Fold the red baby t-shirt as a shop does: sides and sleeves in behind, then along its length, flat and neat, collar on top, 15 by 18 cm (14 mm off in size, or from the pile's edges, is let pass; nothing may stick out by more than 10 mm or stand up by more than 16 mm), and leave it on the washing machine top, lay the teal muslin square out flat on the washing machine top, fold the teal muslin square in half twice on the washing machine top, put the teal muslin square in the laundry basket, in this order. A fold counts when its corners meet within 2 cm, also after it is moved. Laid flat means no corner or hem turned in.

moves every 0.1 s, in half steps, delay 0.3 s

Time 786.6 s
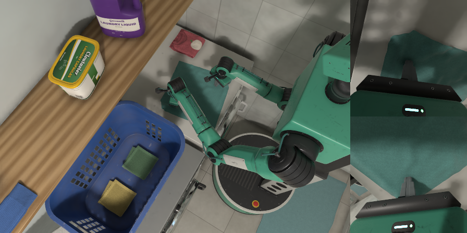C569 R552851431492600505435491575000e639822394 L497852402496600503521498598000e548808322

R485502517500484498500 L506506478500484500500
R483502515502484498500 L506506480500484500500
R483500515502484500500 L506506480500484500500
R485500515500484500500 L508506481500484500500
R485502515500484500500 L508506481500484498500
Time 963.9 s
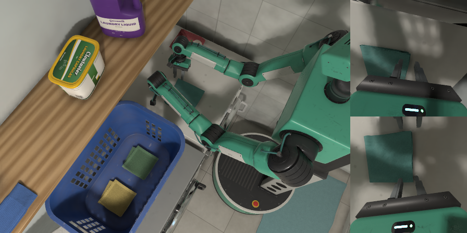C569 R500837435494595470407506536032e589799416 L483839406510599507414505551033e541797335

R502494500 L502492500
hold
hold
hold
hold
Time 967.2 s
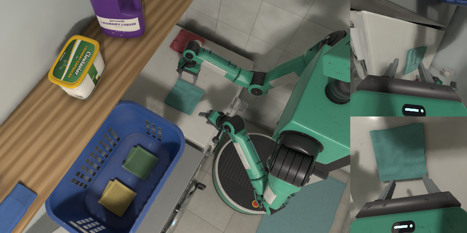C569 R512838430491598481410501544076e601809408 L538830369442568545442427535056e609818263

R512502495 L553526470510500519500
R512502495502502500503 L548530472509500515500
R512500497502502500500 L542532475507500513500
R510500497502502500503 L536536479505500510500
R510500497502502500500 L532536483505500508500
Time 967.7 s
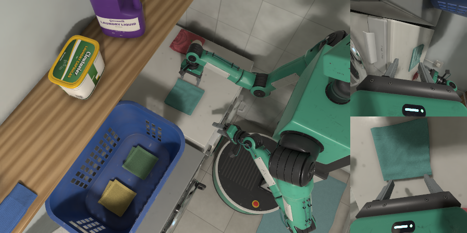C569 R516839429492598483411500547087e605811407 L552837359431550551456414526056e631804248

R510500497 L527532484503500506500
L519518490
L506506497
hold
hold
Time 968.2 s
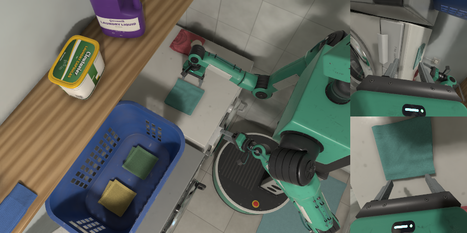C569 R518839428491598484412500548090e607812406 L559845355427544553462410522056e645796249

hold
hold
B500504500
B500516500
B501532500
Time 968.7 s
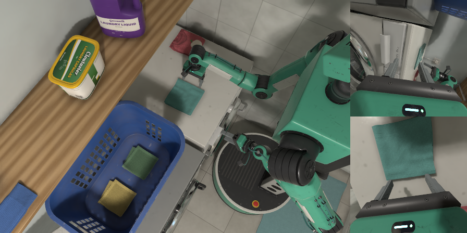C569 R518839428491598484412500548090e607812406 L559845355427544553462410522056e645797249

B501545500
R495496488502500498500 B501549500
B501544500
B501531500
B501514500
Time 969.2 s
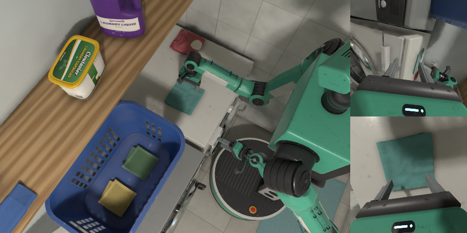C569 R509839413492598485412500548090e598812391 L550845340427544553462410522056e636796234

hold
L507498507500500502500
hold
hold
L497498494
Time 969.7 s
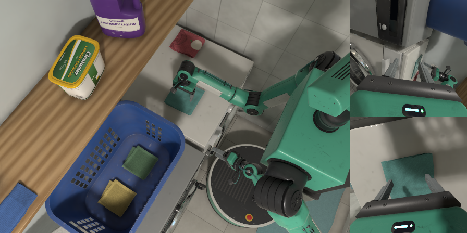C569 R506839408492598484412500548090e594812385 L547845335427543553463410523056e633796228

hold
hold
hold
hold
hold
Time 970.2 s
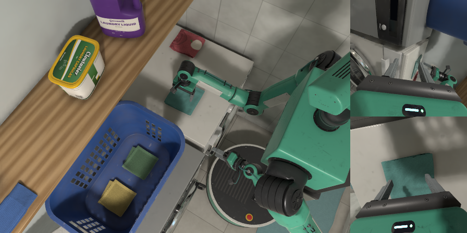C569 R505839406492599485412500548090e593812384 L546845334427543553463410522056e632796228

R502508498
R502516500
R502524500
R502526500
R502524498
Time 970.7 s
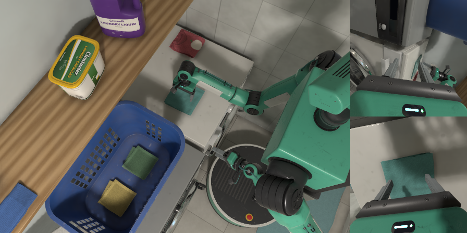C569 R505841407492598485412500548090e594812384 L546845334427543553463410522056e632796228

R502520498
hold
hold
R502498500
hold
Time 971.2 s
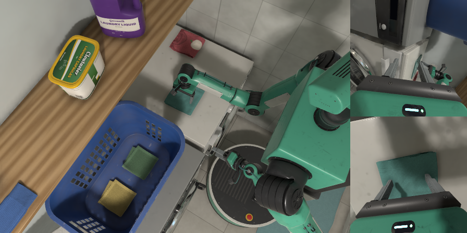C569 R505846407492598485412500548090e595812384 L546845334427543553463410522056e632796228

R502500500
R502502500
R502504500
R502504500
R502504500
R502506498
R502506498
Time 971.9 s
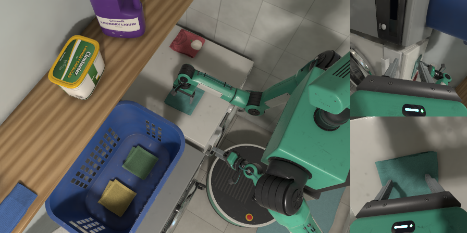C569 R505847407492598485412500548090e595813384 L546845334427543553463410522056e632796228

R502506500
R502504500
R502504500
R502506500
R502506500500502500500
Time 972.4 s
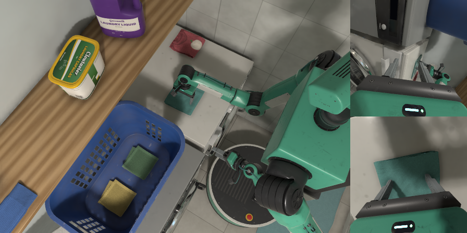C569 R505849407492598485412500548090e596813384 L546845334427543553463410522056e632796228

R504508500
R502498500500500500500
hold
hold
hold
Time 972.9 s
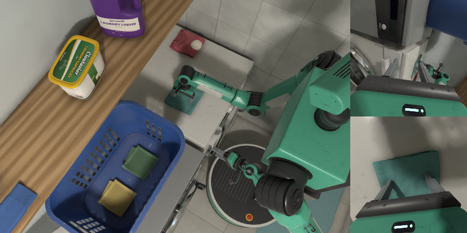C569 R505850407491598485412499548090e596813384 L546845334427543553463410522056e632796228

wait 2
R502502498
R502504496
R504504496
R504504496498500498500
hold
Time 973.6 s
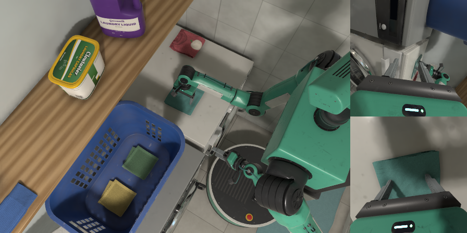C569 R505850407491598485412499548090e596813384 L546845334427543553463410522056e632796228

R502506498
R504506496500498498500
R509506493502494498500
R511504489502488496500
R515504485502484496500
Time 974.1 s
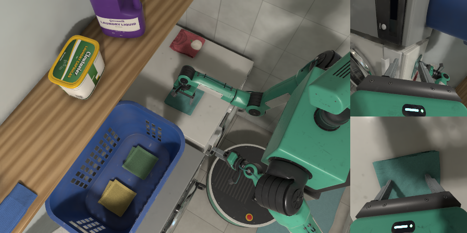C569 R505850407491599485412499548090e596813383 L546845334427543553463410522056e632796228

R515504483502482496500
R517504483502480496500
R520504482504480496500
R520504482504478496500
R520504480504478496500
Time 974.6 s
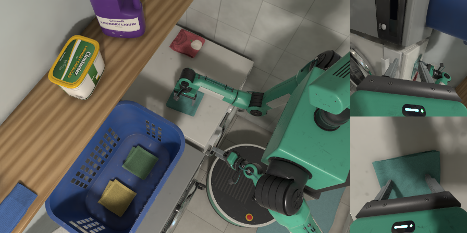C569 R508850403495599488407499536090e598814384 L546845334427543553463410522056e632796228

R520504480504478496500
R520504480504478496500
R520506482504478496500
R519506484504480498500
R517504483504482498500
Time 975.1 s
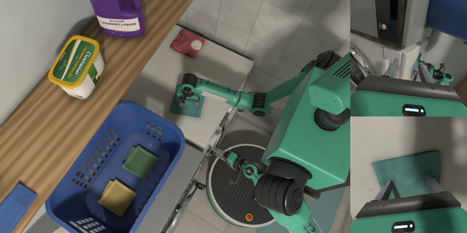C569 R512850399498600493402499517090e602816384 L546845334427543553463410522056e632796228

R515504485502482496500
R513506487502484496500
R511506489502490498500
R509506493
hold
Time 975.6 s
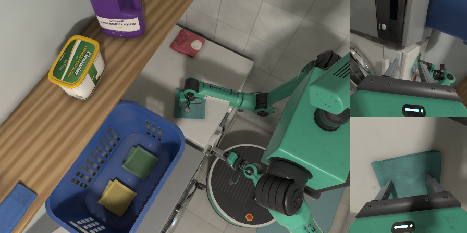C569 R516850395499600497400499501090e606817385 L546845334427543553463410522056e632796228

hold
R506506499498498498500
R510506497500492496500
R515506493502488496500
R517506489502486496500
R517506487502484498500
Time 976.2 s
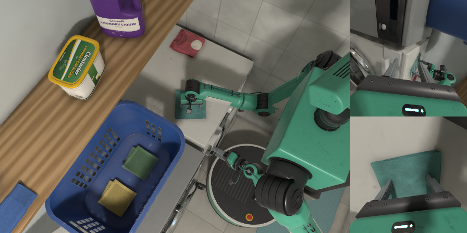C569 R517850394500600498400500497090e607817385 L546845334427543553463410522056e632796228

R517504485504482498500
R517504483504480498500
R520506482504480498500
R520506482504478498500
R522506480506476499500
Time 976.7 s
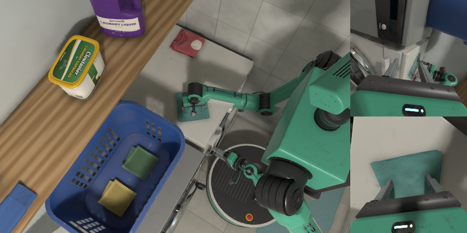C569 R520850391499600501401499484090e611818386 L546845334427543553463410522056e632796228

R522506480506476499500
R522506480506476499500
R522506480506476499500
R524508480506474500500
R524508480506474500500
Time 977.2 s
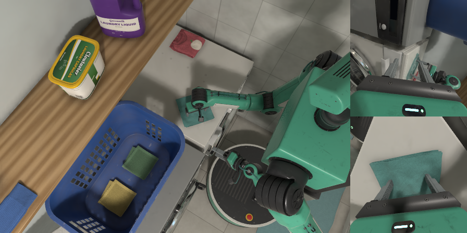C569 R524850387497600506407499464090e616820388 L546845334427543553463410522056e632796228

R524508480506476500500
R522508480506476500500
R524508480506476500500
R522510482506476500500
R522510482506476500500
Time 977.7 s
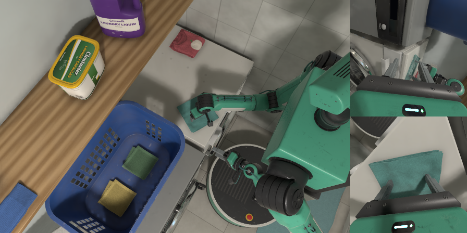C569 R529850381492599510418499443090e622821390 L546845334427543553463410522056e632796228

R522510482504476500500
R522510482504478500500
R519510484504480500500
R517512485504482500500
R517510485504484500500
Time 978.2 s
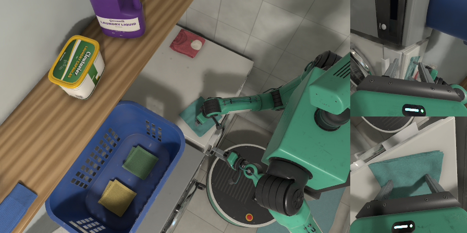C569 R534850377486598512430499428090e627821394 L546845334427543553463410522056e632796228

R517510487504484500500
R515510489502486500500
R511510493502492498500
hold
hold
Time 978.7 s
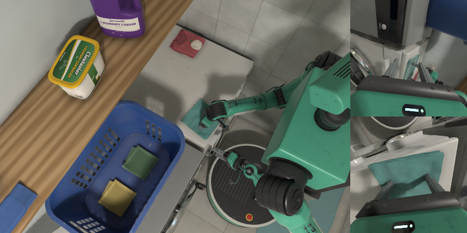C569 R536850374482598512440499420090e631821396 L546845334427543553463410522056e632796228

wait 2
R508510495500498498500
R511508493500496498500
R513508491502494498500
R513508491
R515508489500496498500
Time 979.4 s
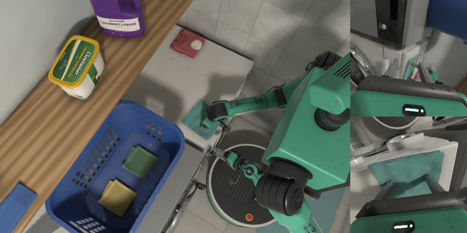C569 R537850373482598512441499419090e632821396 L546845334427543553463410522056e632796228

R515510489500494498500
R515510491
R515508491500494496500
R515510491
R511510493502496498500
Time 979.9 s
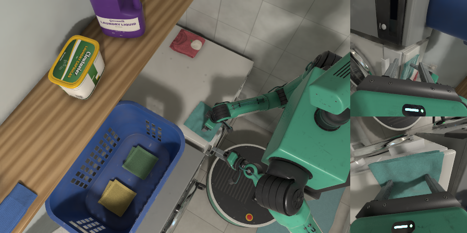C569 R540850371481598511444499417090e634821397 L546845334427543553463410522056e632796228

R510508495
hold
hold
R504508498
hold
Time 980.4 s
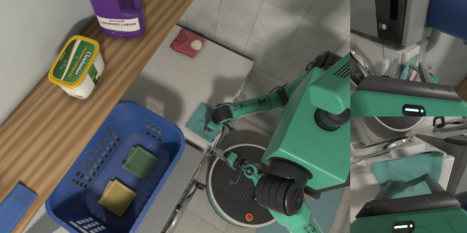C569 R541850370481598511446499416090e636821397 L546845334427543553463410522056e632796228

hold
R504496498 L502500500500500500503
R506482497 L502500502
R504472496500498498500 L502500502
R504468496500500500497 L502500502
R504472496500506502500 L502502502
R508480497501512506500 L502502504
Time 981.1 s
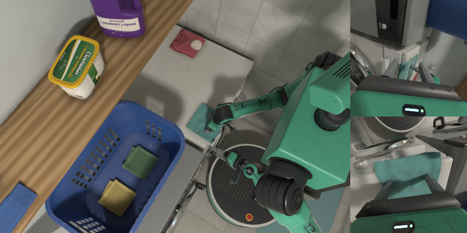C569 R542847369482598511447500415090e635821396 L546845334427543553463410522059e632797228

R510482499501516508500 L502502504
R512484501501518508496 L502500504502500502500
R512482503501520510500 L502502504
R516484503499522510500 L502502504
R518486505499522512500 L503502506
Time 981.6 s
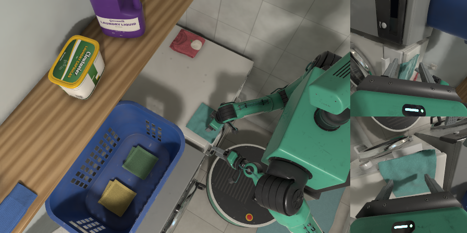C569 R544841369478597514438497422083e637822394 L546846335427542553463409522059e633797230

R520488506501522512495 L503504506
R519488508501524512500 L501504506
R519490508501524510497 L501502506
R519494508501524512500e531498491 L501502506
R520496506501524512500 L501502506500500502500
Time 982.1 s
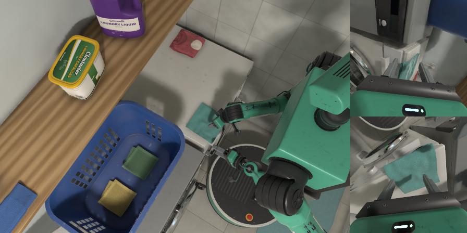C569 R549837371472594518423489436078e645822390 L547847337427542553464409521059e633797231

R520498506495522516500 L501502506
R520498506491520517496 L502502504
R520500504488518519500 L502502504502500500500
R520502504486518519500 L501502506
R520504504486518519500 L501502506
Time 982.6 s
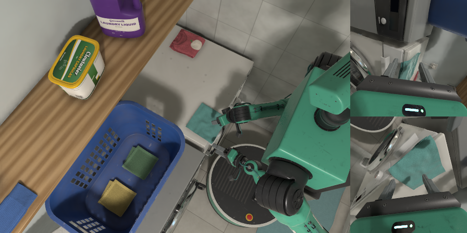C569 R553836373465591522414477455071e656821387 L547848338426541553464409522059e634798233

R520504504486518519496 L502502504
R520504504486518519500 L502502504500500502500
R520504504488518519500e557480495 L502502504
R518504503488518519500e557478495 L501504506
R518504503486518519496e555478491 L501504506
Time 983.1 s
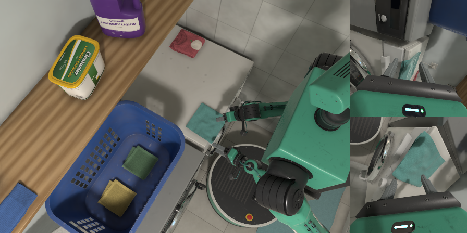C569 R558837374453586517413458473067e671817384 L547848340426541554465409521059e634798235

R516506503486518519500e555476487 L501502506
R516508503488518519500e551476484 L502502504
R516506503488518519500e549474484 L502502504502500500500
R516508503488516519500 L500504506
R516508503488512519500 L500504506
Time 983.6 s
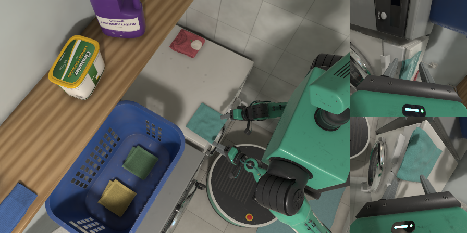C569 R563839375441579516419441494063e686811381 L547849342426540554465409521059e635799237

R516512505488508521497 L501504506500500502500
R516514505488508521500 L501504506
R516516505488508521500 L501502506
R514518503490508519500 L500502506
R510520503491508517500 L500504506
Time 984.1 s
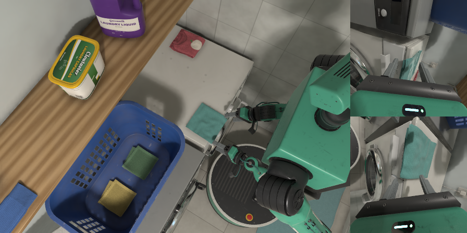C569 R567842377429569515431428509060e698804379 L548850343425539554466408520059e635800238

R506520500491506517500 L501504508502500500500
R504520502493506517500 L501504508
R500522504495506514500 L501504510
R494522503495504510500 L501504510500500502500
R488522505497502508500 L501506510
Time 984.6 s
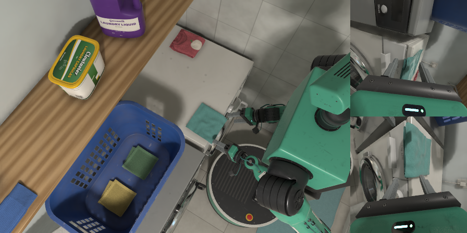C569 R569847378419557514446418521060e705798373 L548851346425538554467408519059e634801240

R486522505497500508500 L499506510
R490514503
hold
hold
hold
